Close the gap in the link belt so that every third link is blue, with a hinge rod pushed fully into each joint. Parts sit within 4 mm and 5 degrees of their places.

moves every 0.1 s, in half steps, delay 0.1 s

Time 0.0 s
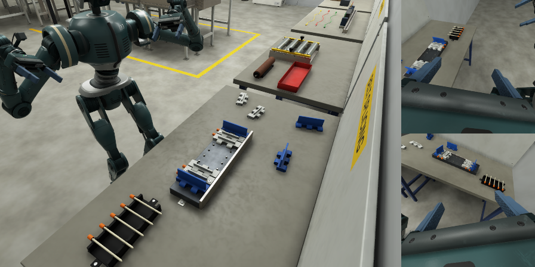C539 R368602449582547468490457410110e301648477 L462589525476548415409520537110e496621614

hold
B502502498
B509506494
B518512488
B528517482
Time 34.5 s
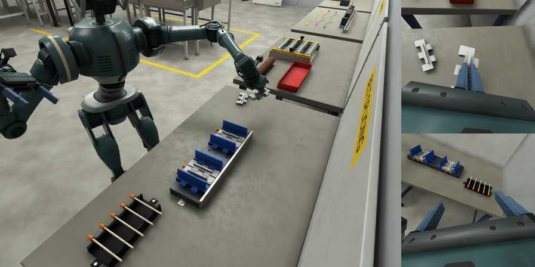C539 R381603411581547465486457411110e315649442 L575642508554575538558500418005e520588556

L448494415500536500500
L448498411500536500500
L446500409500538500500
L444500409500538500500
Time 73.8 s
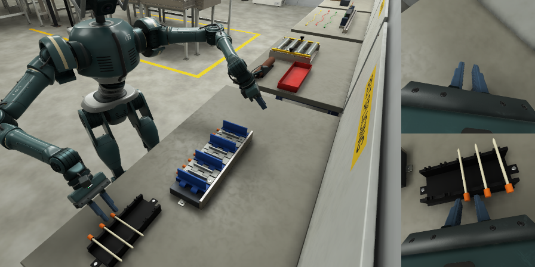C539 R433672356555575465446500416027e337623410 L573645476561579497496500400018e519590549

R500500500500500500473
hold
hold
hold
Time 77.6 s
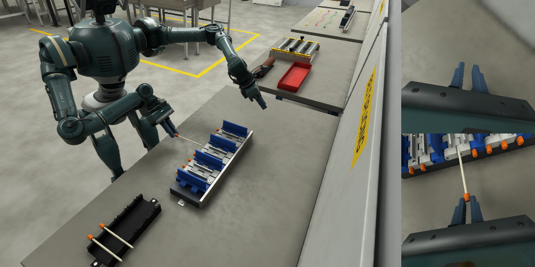C539 R476667448555576465447500415011e389637420 L573645476561579497496500400018e519590549

R502526498
R502516498
R504508499
R510502497
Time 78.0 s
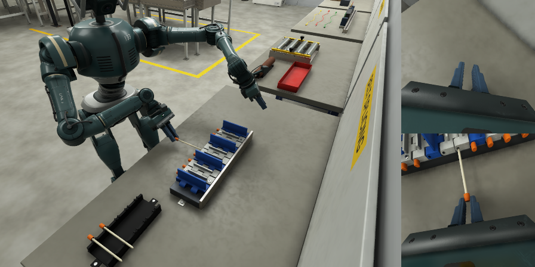C539 R476672447555576465447500415011e388639421 L573644476561579497496500400018e519590549

R513500492
R518500487
R526500484
R539498476
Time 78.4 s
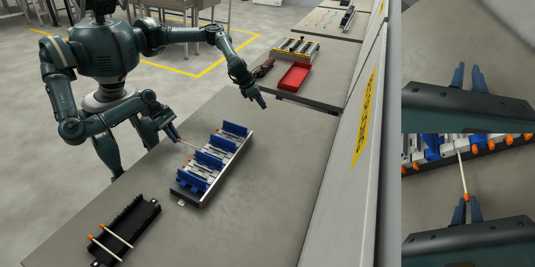C539 R479672446555576466447500415011e389638421 L573644476561579497496499400018e519590549

R552498468
R557498463
R555498463
R551498466
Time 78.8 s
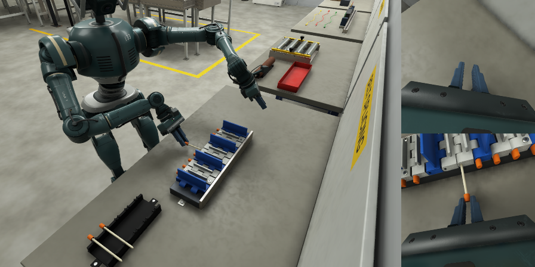C539 R488672440555576466447500415011e394636422 L573644476561579497496499400018e519590549

R548498470
R542498473
R537500474
R535500476
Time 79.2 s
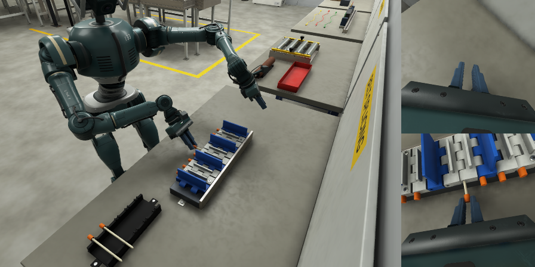C539 R498672434555576466447500415011e399634424 L573644476561579497496499400018e519590549

R535500476
R531500479
R526500482
R516500487
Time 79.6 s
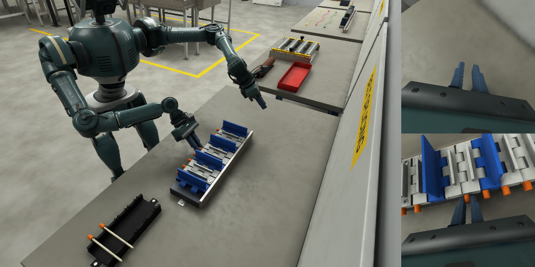C539 R503672431555576466447500415011e402633425 L573644476561579497496499400018e519590549

R511500490
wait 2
R505500493
R501500496498500498510
R501500496498500498509
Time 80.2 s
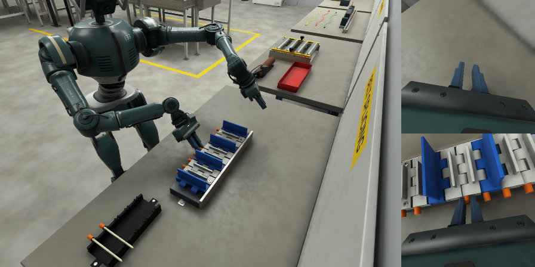C539 R503672431555576466447500415011e403632426 L573644476561579497496499400018e519590549

hold
hold
R500498498
R496490501
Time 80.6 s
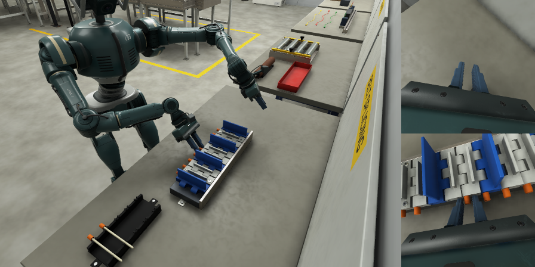C539 R503672431555576465447500415020e403632425 L573644476561579497496499400018e519590549

R486478504
R468458501
R450448489500500500507
R437462461
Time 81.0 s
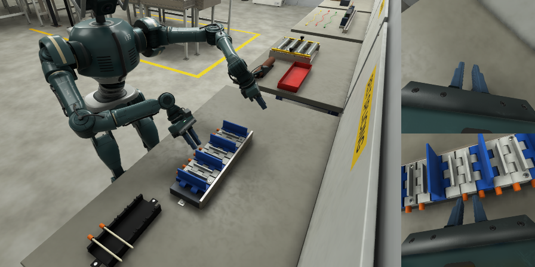C539 R498665431556575465447500415020e400631423 L573645476561579497496499400018e519590549

R431486432
R428500416e412488453
R428500416e408484457
R428498416
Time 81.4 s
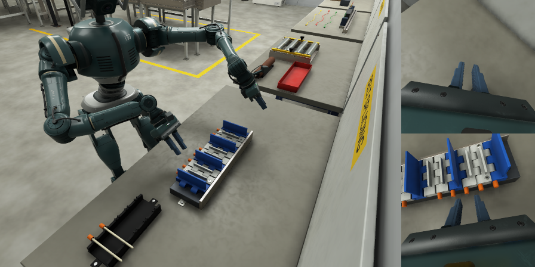C539 R483662417556575465447500415027e385629413 L573644476561579497496499400018e519590549

R428500416
R428500416
R428500416
R428500416
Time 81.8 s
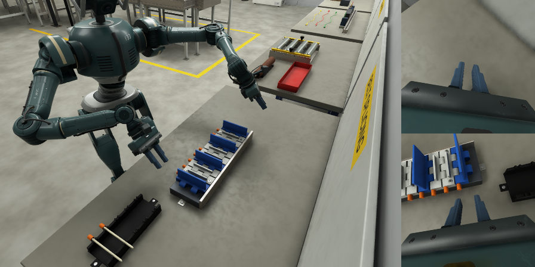C539 R467661399556576465447500415027e365626407 L573645476561579497496499400018e519590549

R428500416
R429502418500498500500e427470497
R428500416e431470500
R430500416e440472503
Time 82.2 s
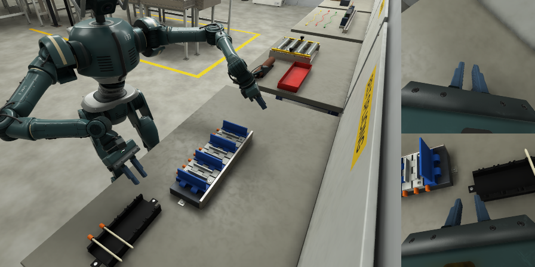C539 R448661379556575466447500415027e344619407 L573645476561579497496499400018e519590549

R431500418
R428500416
R429500418
R436504423
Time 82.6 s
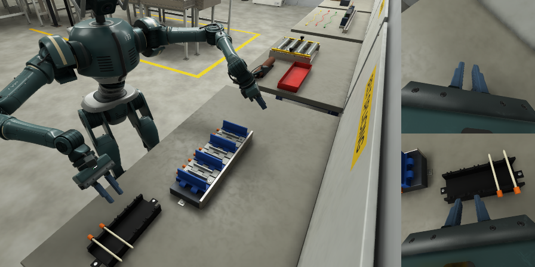C539 R434661363556575465447500415027e336615408 L573645476561579497496499400018e519590549

R447508431
R466514453
R484516472
R496512488
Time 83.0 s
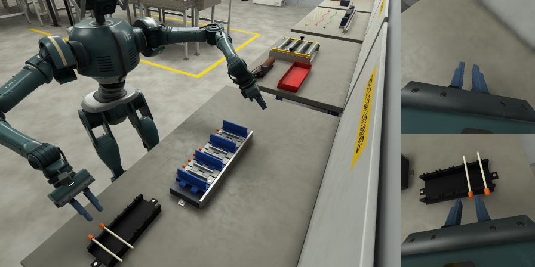C539 R424663350556575465447500415027e331614409 L573644476561579497496500400018e519590549

hold
hold
R500500500
R500502500
R504508497
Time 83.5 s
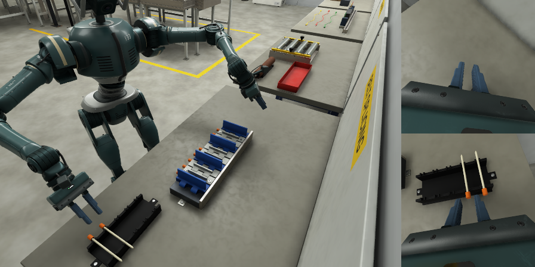C539 R424664349556575465447500415027e332614409 L573645476561579497496500400018e519590549

R508518497500502500500
R511528494
R511530494
R509526495
